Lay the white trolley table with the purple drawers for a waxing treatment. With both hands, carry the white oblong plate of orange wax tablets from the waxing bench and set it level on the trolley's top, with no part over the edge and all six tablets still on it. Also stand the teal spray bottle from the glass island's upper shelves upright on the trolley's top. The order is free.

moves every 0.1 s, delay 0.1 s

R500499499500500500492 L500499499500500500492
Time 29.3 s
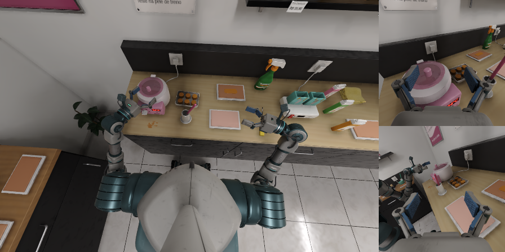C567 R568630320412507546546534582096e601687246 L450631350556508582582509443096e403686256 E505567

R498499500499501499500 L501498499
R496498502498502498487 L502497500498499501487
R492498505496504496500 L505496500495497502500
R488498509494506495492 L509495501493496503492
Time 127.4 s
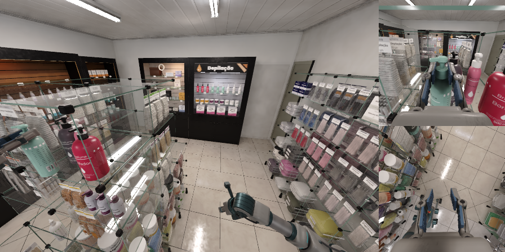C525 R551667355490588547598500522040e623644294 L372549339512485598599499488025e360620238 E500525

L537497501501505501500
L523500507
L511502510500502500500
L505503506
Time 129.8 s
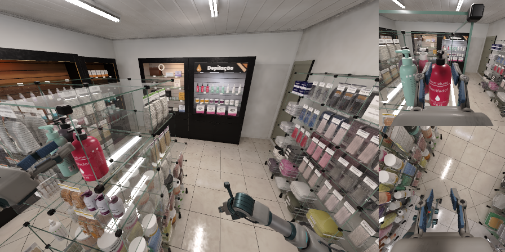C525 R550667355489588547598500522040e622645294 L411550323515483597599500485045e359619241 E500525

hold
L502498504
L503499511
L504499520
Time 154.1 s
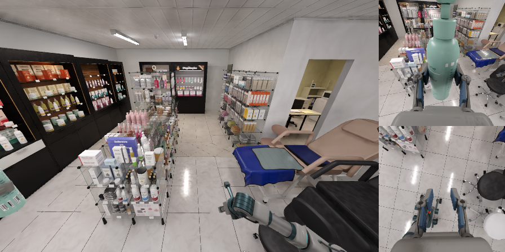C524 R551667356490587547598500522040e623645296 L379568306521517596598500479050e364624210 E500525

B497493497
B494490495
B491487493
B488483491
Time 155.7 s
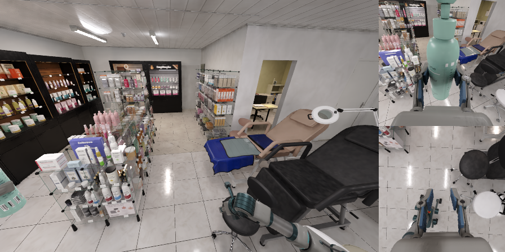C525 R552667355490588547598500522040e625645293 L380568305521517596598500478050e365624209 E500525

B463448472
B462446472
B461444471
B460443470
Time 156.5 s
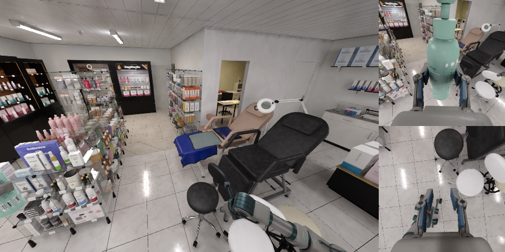C525 R551667355490588547598500522040e624645294 L380568305521517596598500478050e364624209 E500525

B457439468
B457439468
B457439468
B457439468
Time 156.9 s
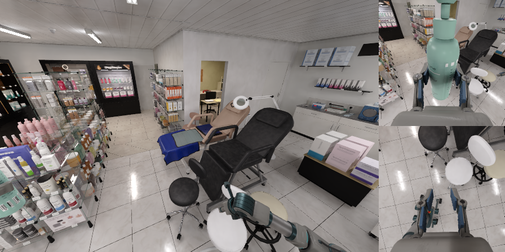C525 R550667355489588547598500522040e623645294 L379568306521518596598500479050e363624209 E500525

B457440468
B457440468
B459442469
B460442470
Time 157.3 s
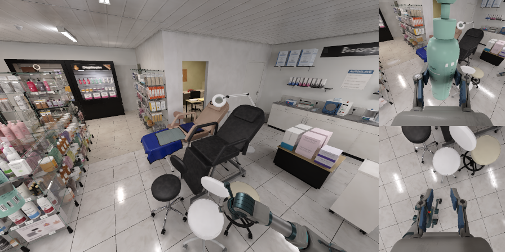C525 R550667356489588547598500522040e622645294 L379568306521517596598500479050e363624209 E500525

B461444471
B461445471
B463447472
B464448473
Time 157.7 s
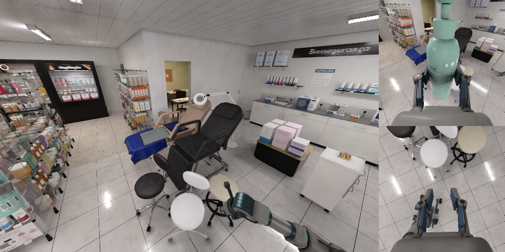C525 R550667356489588547598500522040e625645291 L378568306521517596598500479050e365624208 E500525

B466450474
B467453475
B469455477
B471459478
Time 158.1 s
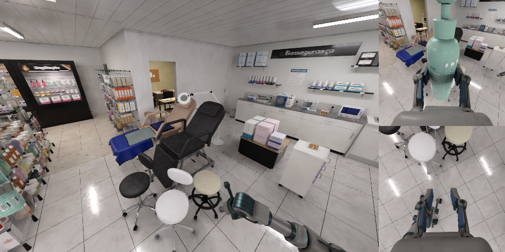C525 R550667356489588547598500522040e622645295 L379568306521517596598500479050e363624209 E500525

B472460479
B474463481
B477467483
B480470484
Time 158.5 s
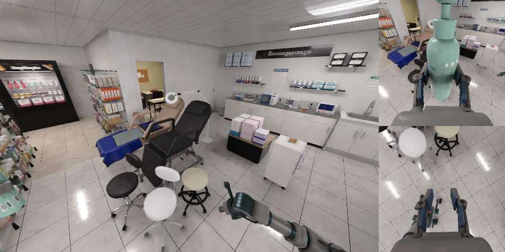C525 R550667356489587547598500522040e622645295 L378568306521517596598500479050e363624209 E500525

B482473486
B483476488
B486480489
B489483491
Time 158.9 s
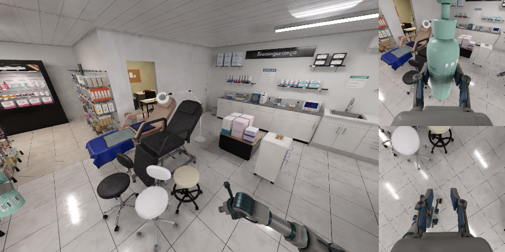C525 R550667356489588547598500522040e621645295 L378568306521518596598500479050e362624209 E500525

B491486493
B493490495
B495493496
hold
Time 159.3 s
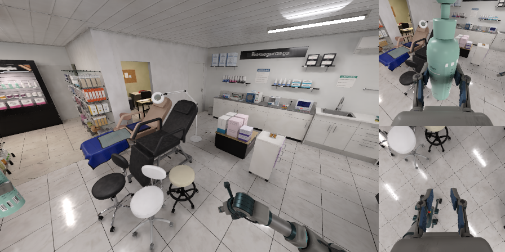C525 R550667356489587547598500522040e621645295 L378567306521517596598500479050e362624209 E500525

B501499500
B504498499
B507496498
B510494498
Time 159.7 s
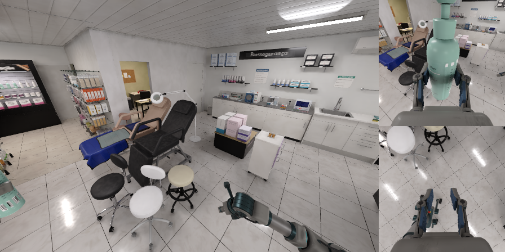C525 R550667356489587547598500522040e622645295 L379568306521517596598500479050e363624210 E500525

B513491497
B516489496
B518488495
B521486494
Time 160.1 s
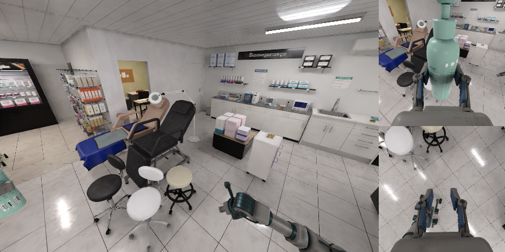C525 R552667356490588547598500522040e626645295 L380568306521517596598500479050e366624211 E500525

B524484494
B527483493
B530482492
B533479492
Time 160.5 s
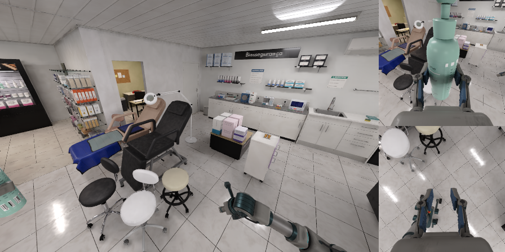C525 R551667356489588547598500522040e624645295 L380568306521517596598500479050e364624210 E500525

B535477491
B538475490
B540474489
B541472489
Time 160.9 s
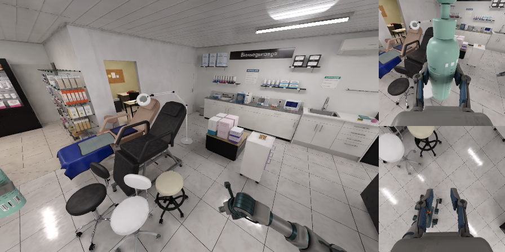C525 R552667356490588547598500522040e625645295 L380568306521517596598500479050e365624210 E500525

B544471489
B546470488
B548468487
B550467487
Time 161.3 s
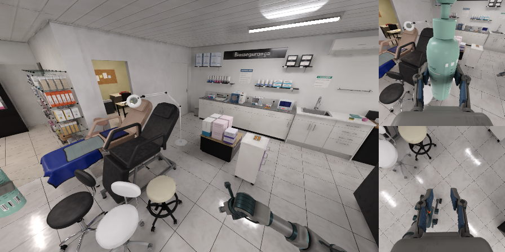C525 R551667356489588547598500522040e626645296 L380568306521517596598500479050e366624213 E500525

B553465486
B553465486
B555463485
B557462485
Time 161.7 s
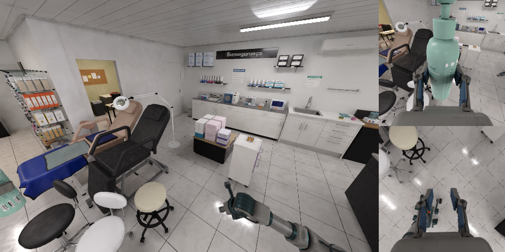C525 R551667356490588547598500522040e624645294 L380568306521517596598500479050e365624209 E500525

B558461485
B559461485
B559461484
B561459484
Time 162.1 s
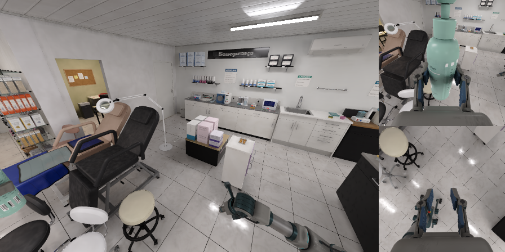C525 R551667356489588547598500522040e624645294 L380568306521518596598500478050e364624209 E500525

B561459484
B563458483
B562459483
B563458483
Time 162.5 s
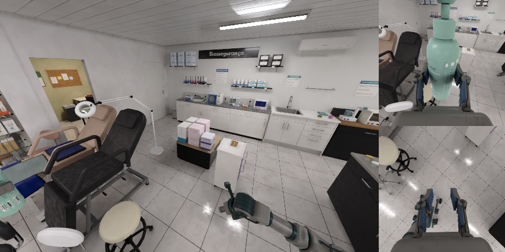C525 R551667356490588547598500522040e624645294 L380568306521517596598500479050e364624209 E500525

B563458484
B563458484
B563458483
B562458483
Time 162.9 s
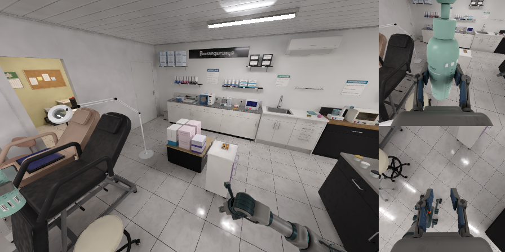C525 R551667355489588547598500522040e626645296 L380568305521517596598500479050e366624213 E500525

B563458483
B562459484
B561460484
B561460484
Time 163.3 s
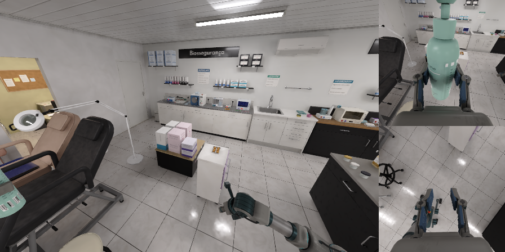C525 R551667355489588547598500522040e623645294 L379568305521518596598500479050e364624209 E500525

B559461484
B559461484
B556462485
B555463486
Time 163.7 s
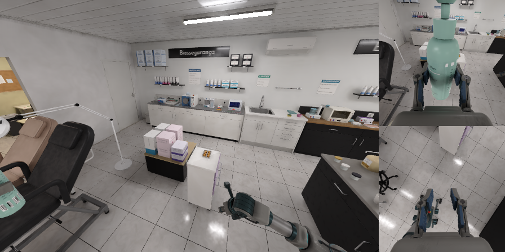C525 R551667355489588547598500522040e626645296 L379568305521517596598500479050e366624212 E500525

B555464486
B554465486
B551466486
B549467487
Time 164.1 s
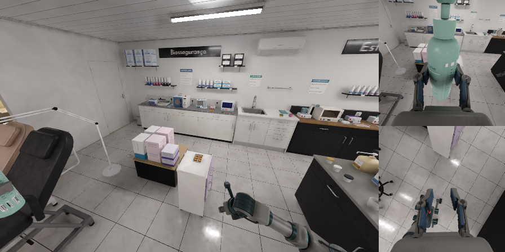C525 R551667355489588547598500522040e623645294 L379568305521517596598500479050e364624209 E500525

B548468488
B545470488
B544471488
B540474489
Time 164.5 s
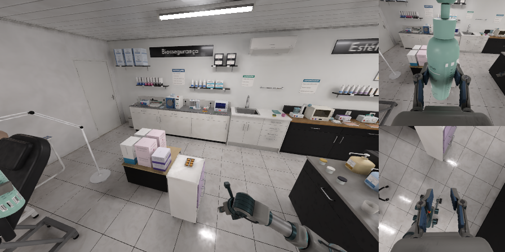C525 R550667355489588547598500522040e623645294 L379568305521517596598500479050e364624209 E500525

B539475490
B536476491
B534478491
B531480492
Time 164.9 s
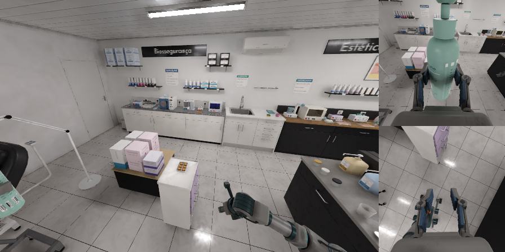C525 R550667355489588547598500522040e622645294 L379568305521517596598500479050e363624208 E500525

B528481492
B525483493
B523485494
B520487495
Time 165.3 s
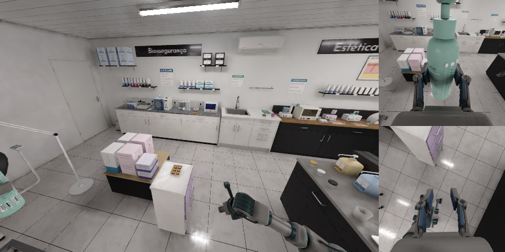C525 R550667355489588547598500522040e623645295 L379568305521517596598500479050e364624210 E500525

B517489496
B514491496
B512493497
B509494498
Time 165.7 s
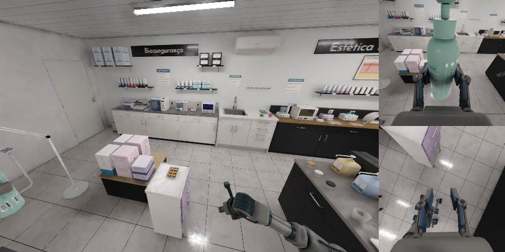C525 R550667355489588547598500522040e622645294 L379568305521518596598500479050e363624208 E500525

B505496498
hold
hold
hold
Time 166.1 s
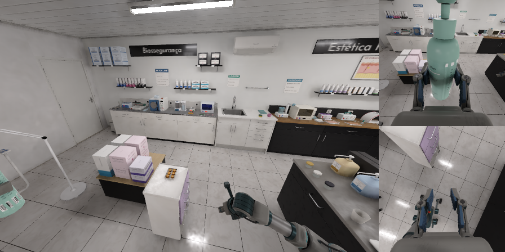C525 R550667355489588547598500522040e622645294 L379568305521518596598500479050e363624208 E500525

hold
hold
hold
hold
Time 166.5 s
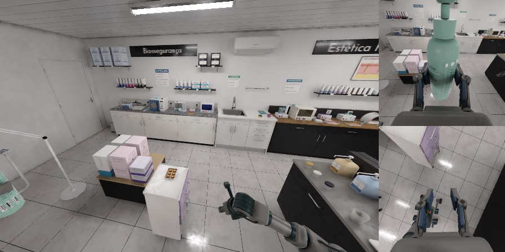C525 R550667356490588547598500522040e623645295 L379568306521517596598500479050e364624209 E500525

hold
hold
hold
hold
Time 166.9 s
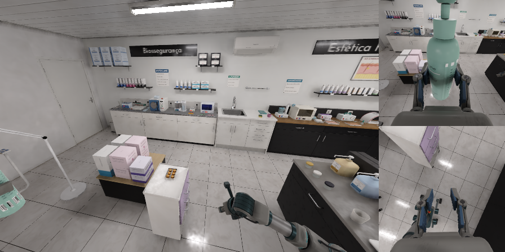C525 R550667356489588547598500522040e623645295 L379568306521517596598500479050e364624209 E500525

B504500500
B511498499
B521497498
B530496498
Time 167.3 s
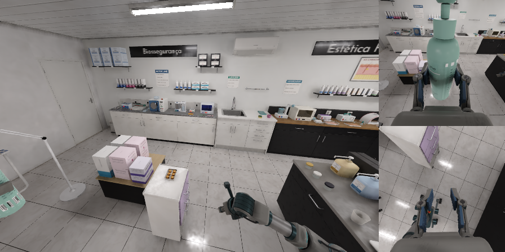C524 R551667357490587548598500522040e623645296 L379568306521517596598500479050e364624210 E500525

B539495497
B546493496
B553492496
B559491495
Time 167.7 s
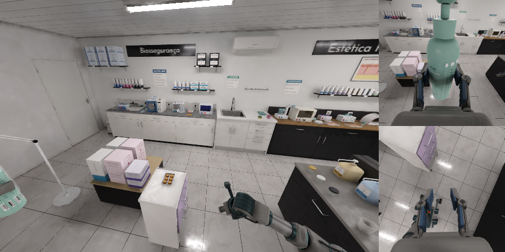C525 R551667356490588547598500522040e623645292 L380568306521517596598500479050e364624207 E500525

B563491495
B566491495
B567491494
B569490494
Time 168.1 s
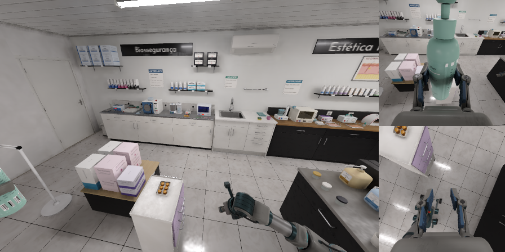C525 R551667356489588547598500522040e622645291 L379568306521517596598500479050e363624205 E500525

B566490495
B564491495
B559492495
B555492495
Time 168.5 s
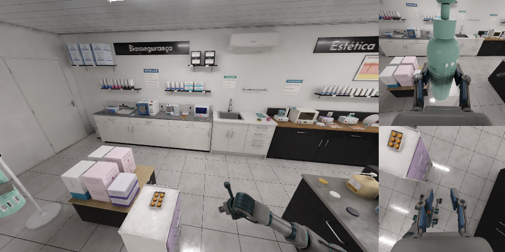C525 R550667355489588547598500522040e623645294 L379568305521518596598500479050e363624208 E500525

B548493496
B540494497
B532495497
B523497498
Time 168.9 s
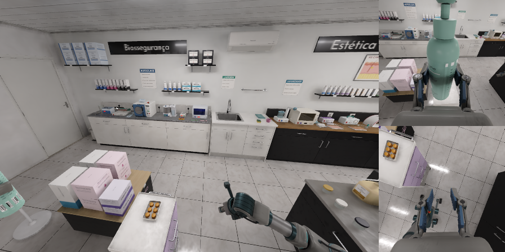C525 R550668355489588547598500522040e623644293 L379568305521518596598500479050e363624207 E500525

B514499499
hold
hold
hold
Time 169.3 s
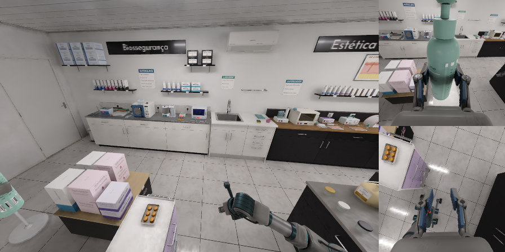C525 R550667355489588547598500522040e622645294 L379568305521517596598500479050e363624208 E500525

hold
hold
hold
hold
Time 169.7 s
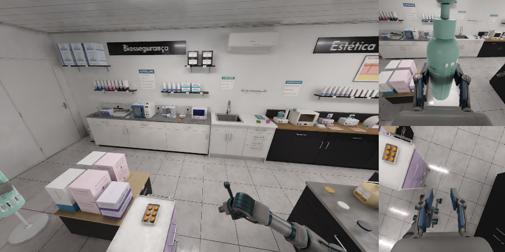C525 R550667356490588547598500522040e623645294 L379568306521518596598500479050e364624209 E500525

hold
hold
hold
L503502503500501500500
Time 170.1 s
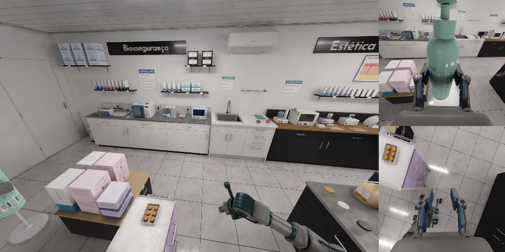C525 R551667356489588547598500522040e623645295 L379568306521517596598500479050e364624209 E500525

L505506510500502500500
L508513518500503500500
L511520526500504500500
L513526533501506500500
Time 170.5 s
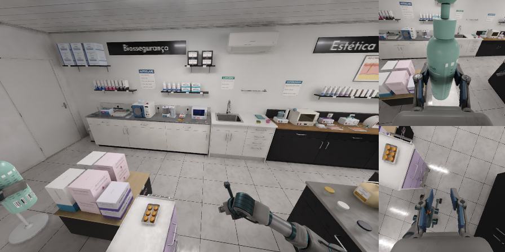C525 R550667356490588547598500522040e623645295 L381573312524518595597500475050e363625210 E500525

L515529538501507500500
L515531539500507500500
L515531539500507500500
L515531539500507500500
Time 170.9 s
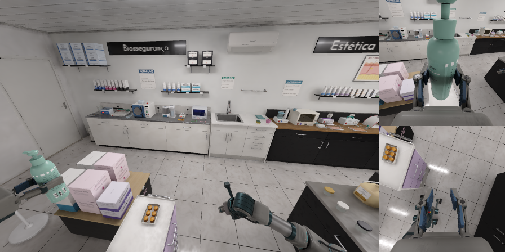C525 R550667356490588547598500522040e623645294 L387588332536517592593500464050e362624216 E500525

L515531539500507501500
L515531539500507500500
L515531539500506500500
L514531539500506500500
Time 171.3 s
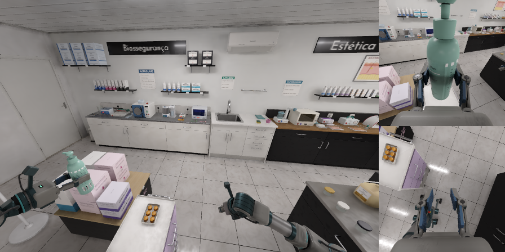C525 R550667355490588547598500522040e623645294 L392601347544517588589500455050e360624225 E500525

L515531540501507500500
L515530540501507501500
L515531540500507501500
L515531539500506500500
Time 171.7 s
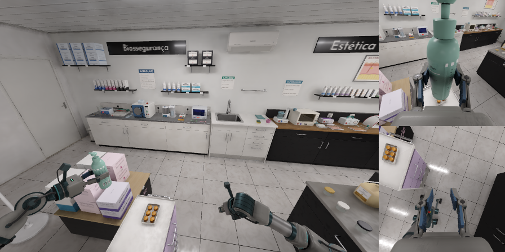C525 R550667355490588547598500522040e623645294 L398616366553517583584500446050e360624240 E500525

L514531538500506500500
L513533531500506500500
L513537523500505500500e508509530
L511541511
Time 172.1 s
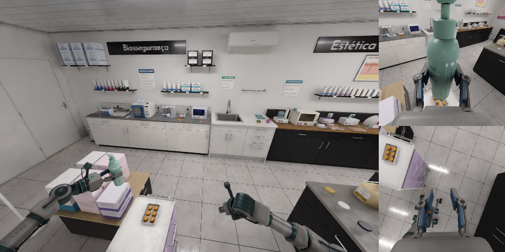C525 R550667355490588547598500522040e623645293 L403632381561518577578500438050e362627257 E500525

L509544501501501500500
L508548491
L507549487
L506550486
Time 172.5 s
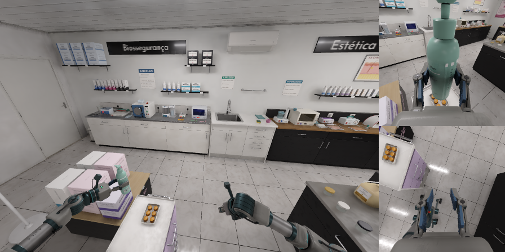C525 R550667355489588547598500522040e623644294 L406653381562517576577500437050e363633261 E500525

L507550486
L507551487
L507551487
L507550486
